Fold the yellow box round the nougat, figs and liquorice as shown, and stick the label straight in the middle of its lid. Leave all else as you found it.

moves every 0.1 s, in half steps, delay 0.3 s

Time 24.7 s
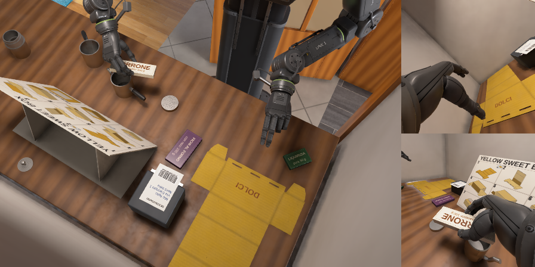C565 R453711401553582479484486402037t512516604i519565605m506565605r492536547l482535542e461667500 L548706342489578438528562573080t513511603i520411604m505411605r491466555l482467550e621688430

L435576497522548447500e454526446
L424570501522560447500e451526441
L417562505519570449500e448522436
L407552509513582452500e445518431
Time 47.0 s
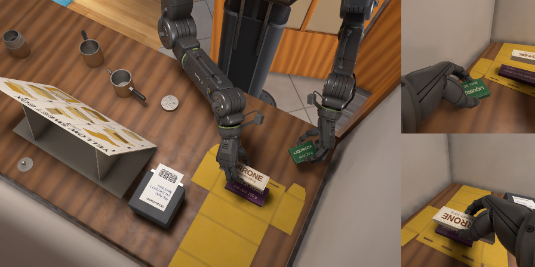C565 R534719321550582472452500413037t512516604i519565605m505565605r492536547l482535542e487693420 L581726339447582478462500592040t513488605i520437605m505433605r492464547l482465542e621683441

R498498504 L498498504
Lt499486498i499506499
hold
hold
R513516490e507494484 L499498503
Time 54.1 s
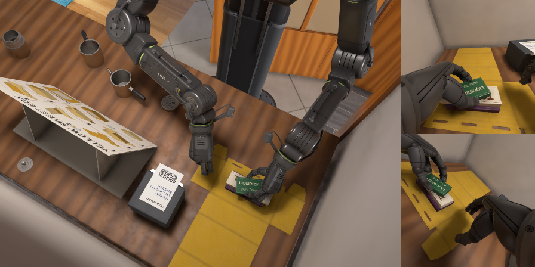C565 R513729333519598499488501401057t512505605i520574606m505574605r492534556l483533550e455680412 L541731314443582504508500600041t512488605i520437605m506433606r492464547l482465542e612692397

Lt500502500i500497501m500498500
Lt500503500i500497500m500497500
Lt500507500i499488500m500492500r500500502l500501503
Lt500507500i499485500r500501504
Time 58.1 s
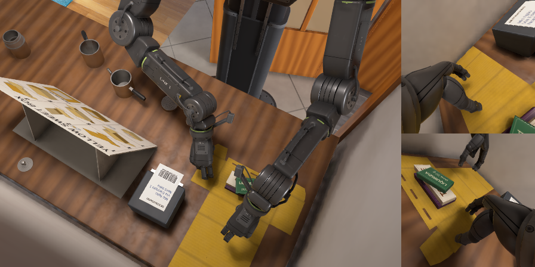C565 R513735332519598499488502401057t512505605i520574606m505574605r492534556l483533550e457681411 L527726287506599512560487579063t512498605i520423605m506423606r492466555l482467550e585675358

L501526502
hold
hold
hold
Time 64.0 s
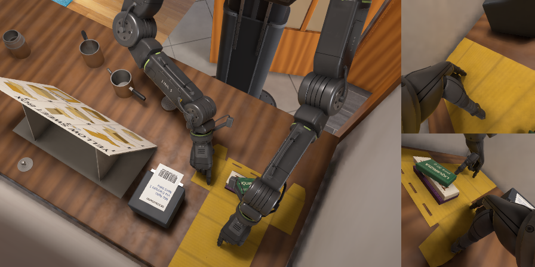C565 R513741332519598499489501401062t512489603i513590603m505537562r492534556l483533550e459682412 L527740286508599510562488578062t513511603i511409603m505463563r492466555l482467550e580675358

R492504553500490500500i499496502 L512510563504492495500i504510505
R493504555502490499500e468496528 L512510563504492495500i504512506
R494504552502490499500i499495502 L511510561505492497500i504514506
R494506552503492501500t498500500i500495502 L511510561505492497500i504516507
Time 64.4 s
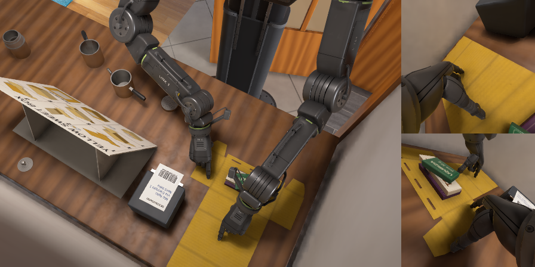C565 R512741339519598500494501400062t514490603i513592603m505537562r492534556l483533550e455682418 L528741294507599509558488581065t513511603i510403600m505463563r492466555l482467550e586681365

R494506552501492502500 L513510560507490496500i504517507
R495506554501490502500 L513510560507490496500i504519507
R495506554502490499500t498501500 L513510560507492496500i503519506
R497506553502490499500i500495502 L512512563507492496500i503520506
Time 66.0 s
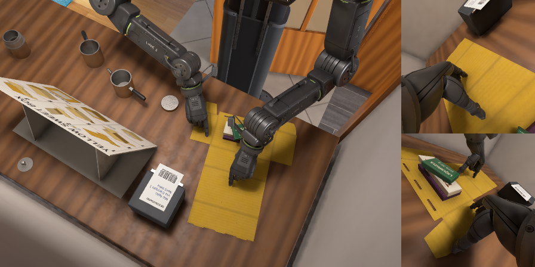C565 R509741373519598504514501401061t511490603i513590603m505537562r492534556l483533550e439678439 L533740331504599509540490591058t513511603i513416605m505463563r492466555l482467550e601694393

R499506538500498500500 L503516547i503511503
Rt501503501 Li503510503
Rt501503500i500493502
Rt501502500 Li504512503
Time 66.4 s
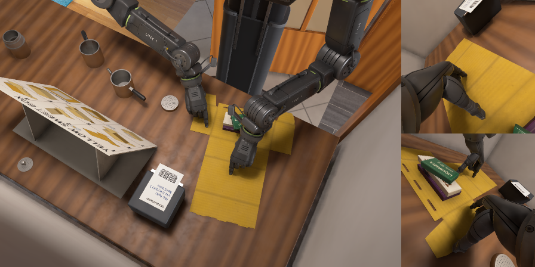C565 R509741381519598504515501401060t511491603i513589604m505537562r492534556l483533550e438677445 L533740339504599509540490591059t513511603i512414605m505463563r492466555l482467550e603695399

Rt502502500
Li505512503
hold
Rt502502501 Li505511503
Ri500493502 Li505510503
Rt503502501i500492502
Ri500492502 Li506509502
Ri500491502 Li506508502
Rt503502500i500490502
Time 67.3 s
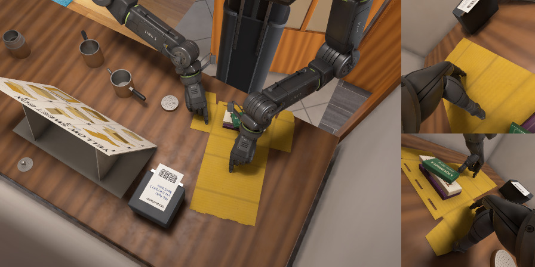C565 R508741382519598503516500401058t512492603i513588604m505537562r492534556l483533550e437676445 L533740340504599510539489591060t513511603i512412604m505463563r492466555l482467550e603695400

Ri500489502 Li506507502
Ri500489503
Rt503501501i500488503 Li507506502
Li507505502
hold
Rt503502500 Li507505501
Li507504501
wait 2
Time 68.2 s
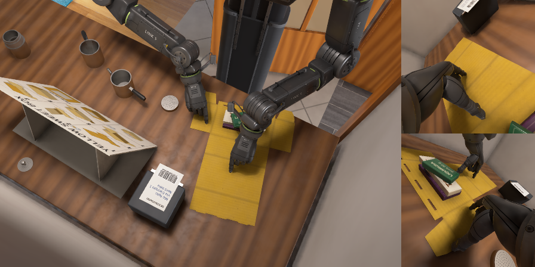C565 R509741382519598503515500401058t513491603i513586605m505537562r492534556l483533550e437676445 L534740340505599510539489591061t513511603i513411604m505463563r492466555l482467550e603695400

Li507504501
Li507503501
hold
L500514507
Li506503501
Li506503501
Li506503501
hold
Li506502501
hold
hold
hold
Rt502502500
hold
Li506502501
Rt501502501
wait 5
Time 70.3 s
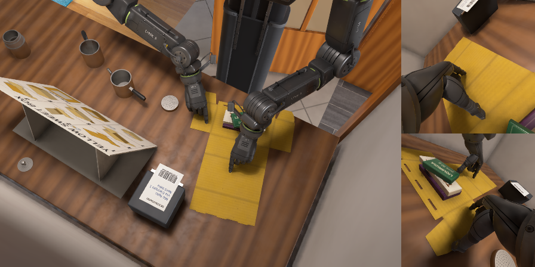C565 R509741382519598503515500401057t513492603i513586605m505537562r492534556l483533550e437676445 L534740341505599510539489591062t513511603i513409603m505463563r492466555l482467550e603695400

Li506502501
Lt500499500i505503501
R502506503 L497504499t500494501i501508502
R502502503 L494490490t500491500i500513499
R501498502 L490480476t500488495i500514497
R499494503i501490502 L486474464508498498500t500487488i501512495
R500492504503500501500t499498500 L480474451506496499500t500489488i500508490
R502490503t498496500 L472480442508494498500t500490492i500511491
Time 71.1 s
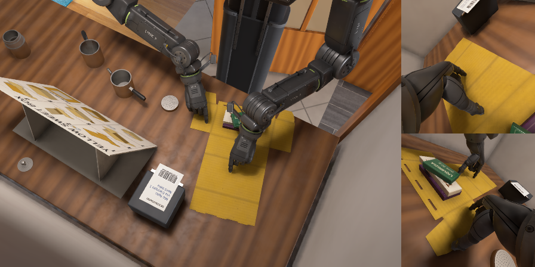C565 R509741382519598503515500401054t514493603i513584605m505537562r492534556l483533550e437677446 L533739339505599512540487591046t513500603i513421603m505463563r492466555l482467550e602695398

R501490502i500504500 L467488433508492498500t500497497i501510494e452482428
R502490499i499511498 L463492427508490498500t500498499i500503498e458472411
R502492499i499511497 L461494423508490498500t500497499i500502499e462462402
R502496496 L463494422508490498500t500495499i500504499m500500499e462454402
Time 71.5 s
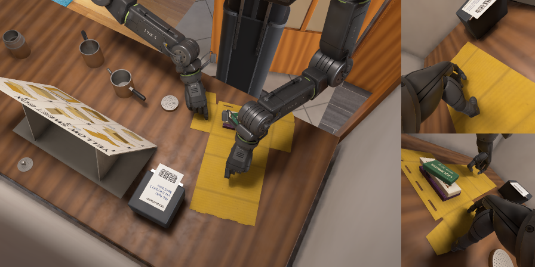C565 R509739382519598504515501401055t513490603i514577607m505537562r492534556l483533550e437676445 L528735330506598517536482591026t513488591i513434592m505463563r492466555l482467550e595694389

R503498493500502500500i500504499 L464494424508490498500t500498500i500502500e460448405
R502500492 L464494424508490498500t500498499i500504499e454442411
R504502491 L466496425508490498500t500501500i500499500e447438420
R504502491 L469500428508492498500e440436431
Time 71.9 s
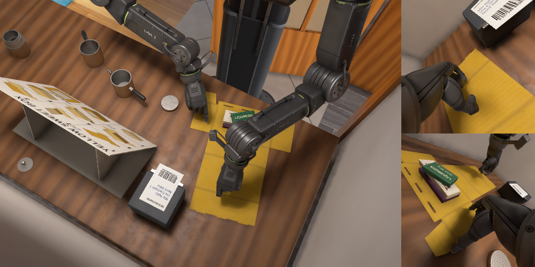C565 R509738381519598504515502401060t512490603i513586605m505537562r492534556l483533550e437676445 L521735316507597523530476592021t513484590i514437591m505463562r492466555l482467550e588686372

R504502491 L473510439511492496500e434436444
R504502491 L480522451514494496500e426442458
R503502493 L489522469512496497500
R502500496 L495514484
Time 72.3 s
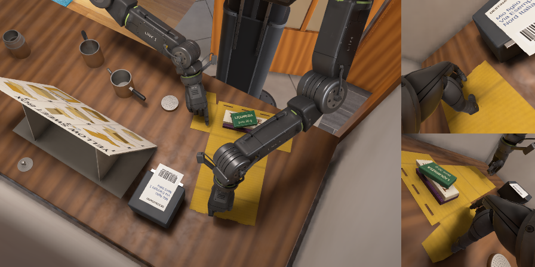C565 R509739379519598504514502401061t512490603i513589604m505537562r492534556l483533550e438677443 L516736304508595529525470592022t513485590i514437591m505463562r492466555l482467550e578675359

hold
hold
hold
hold
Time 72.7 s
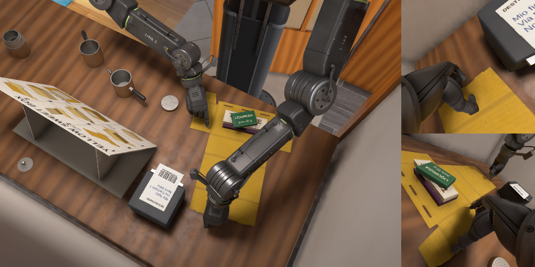C565 R509739378519598504514502401061t512490603i513589604m505537562r492534556l483533550e438677443 L514738300509593535523464590022t513485590i514437591m505463562r492466555l482467550e570670356

hold
R501500502
L504500502
hold
R503500501
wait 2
R501502502
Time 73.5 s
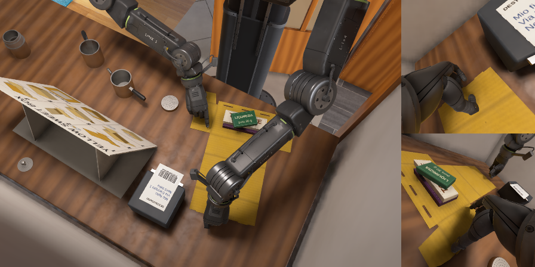C565 R509739378519598504514502401061t512490603i513589604m505537562r492534556l483533550e438677443 L514739300509594534523465591022t513485590i514437591m505463562r492466555l482467550e570670356

R501508502 L501506502502500499500
R501516502 L501514502503500498500
R501522502 L500520500504500500500
R501524502 L501520502504500500500
R501518502 L502514508
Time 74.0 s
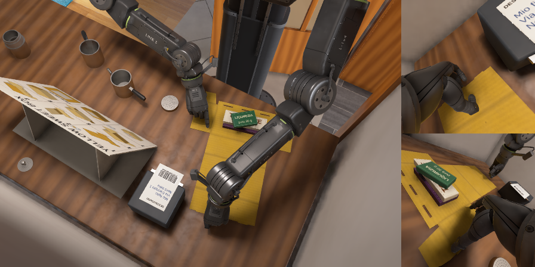C565 R509740378519598504515502401061t512490603i513589604m505537562r492534556l483533550e439677443 L514740300509593535523463590022t513485590i514437591m505463562r492466555l482467550e569670356

L504508514502500499500
Rt501501500 L508506516
Ri500499500 L509504518i500499501
L508498516
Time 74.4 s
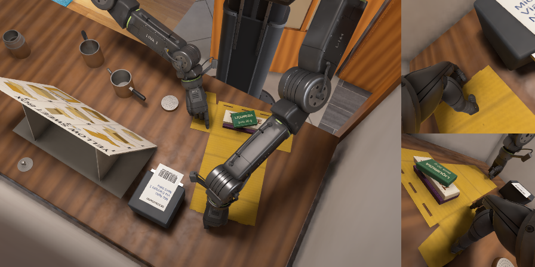C565 R509741378519598503515500401062t512489603i513590604m505537562r492534556l483533550e439678443 L514742301509593537523462590022t513485590i514437591m505463562r492466555l482467550e566669356

Rt501502501 L507492515
L507486515i500503501
Rt501503501i500499501 L505480513500500500500i500506500
L507474515496500500500i500508499
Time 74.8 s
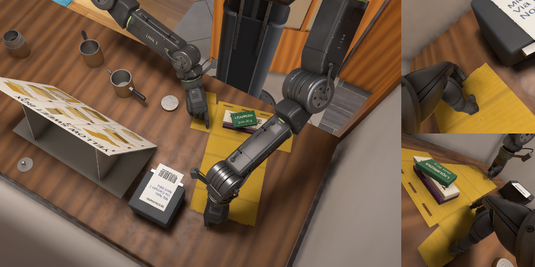C565 R509741378519598503515500401063t513488603i513589603m505537562r492534556l483533550e439678443 L515741303510593537523462590025t513485590i513432592m505463562r492466555l482467550e570671357

Rt501504501i500499500 L508472521490500503500i501511498e548514499
L509472527484500505500i501512498e563514500
Ri499499500 L510474532480500505500i502515497
Rt501505502 L508482528486500504500i502516497
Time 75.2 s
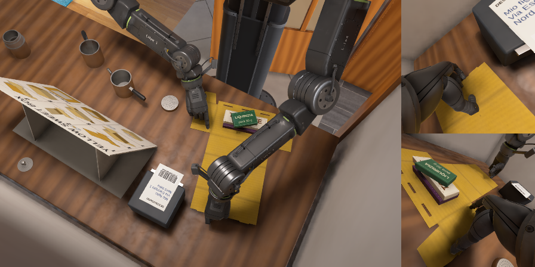C565 R509741378519598503515500401063t513487602i513589604m505537562r492534556l483533550e439678443 L515737304509594534523465591027t513485590i512428593m505463562r492466555l482467550e575673357

Rt501506502i499497501 Li502518496
Ri499496501 L502502515i503518496
Rt502506501i499495501 Lt501500500i503518496
Rt502507502i499494502 Li503518497
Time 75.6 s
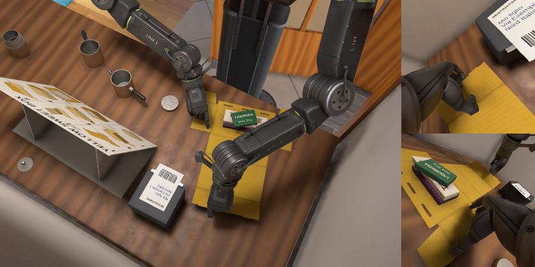C565 R510741378519598503515500401063t512488603i513589603m505537562r492534556l483533550e439678443 L516733306506597524523476594026t513485590i513430592m505463562r492466555l482467550e583675358

Ri499493502
Rt502508502i499491502 Li502516498
Ri499491502 Lt499500500i502515498
Ri499490503 Li501514499
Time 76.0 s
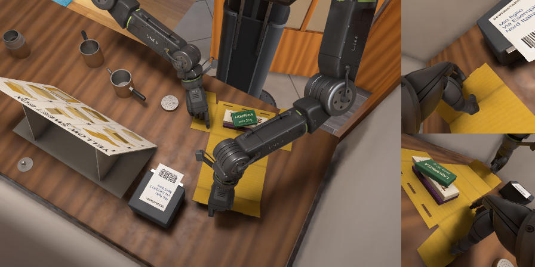C565 R510741378519598503515500401063t512487602i513589604m505537562r492534556l483533550e439678443 L516732306506597523523476594023t514485590i514436589m505463562r492466555l482467550e584675358

Rt502507501i499488503 Li501511501
Rt502506501i500487503
R499518503503502501500i500487503 Li500506504m500500501
Li500504505
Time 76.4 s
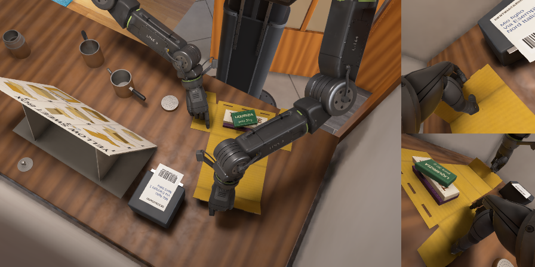C565 R510741378519598503515500401062t512488602i513589604m505537562r492534556l483533550e439678443 L517732306506597523523476594019t513485590i515443587m505463562r492466555l482467550e584675357

R498518504 Li499502505
Li499501505
Li499502505
Li500504503
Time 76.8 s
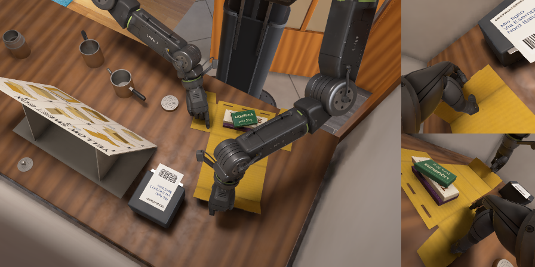C565 R510741378519598503515500401062t513488602i513588604m505537562r492534556l483533550e439678443 L517732306506597524523476594020t513485590i514441589m505463563r492466555l482467550e584675357

Li501509501
Li502514498
Li502516497
Rt500506501 Li502518496
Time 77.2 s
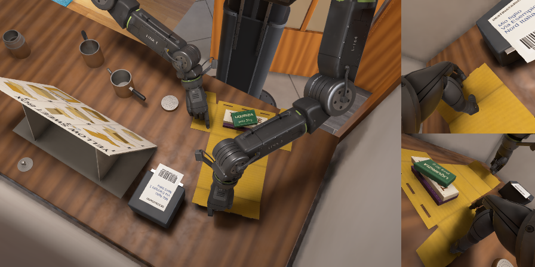C565 R509741378519598503515500401062t514488602i514588604m505537562r492534556l483533550e439678443 L516733307506597523523476594027t513485590i512428595m505463563r492466555l482467550e583675358

Ri498488502 Li503519495
Rt499506501 Li503520494
L502508511i503519494
L504506502502502499500i503518495
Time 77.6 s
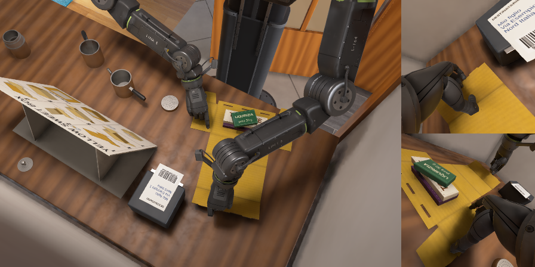C565 R510741378519598503515500401062t514488602i514588604m505537562r492534556l483533550e439678443 L516733306506597523523476594026t513485590i512430594m505463563r492466555l482467550e584675358

L508502493498502501500i503517496
L518498487492500502500
Rt499506501 L532496483486500504500i501507500
L547492481480498505500i499498502
